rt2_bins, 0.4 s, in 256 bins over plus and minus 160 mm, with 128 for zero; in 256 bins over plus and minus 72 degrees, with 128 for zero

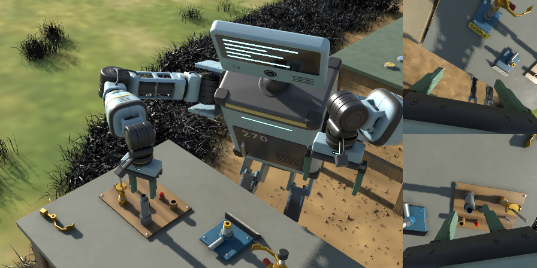R 508 -260 958, 1 0 -100, 4 -100 0, 54. L 460 258 1165, 0 0 -100, 0 -100 0, 110. Base. Camera 1371 334 1914, -74 -35 -58, -43 90 2

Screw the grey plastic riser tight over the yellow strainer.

0 127 129 97 128 128 128 130 128 128 128 128 128 128 0 128 128 128
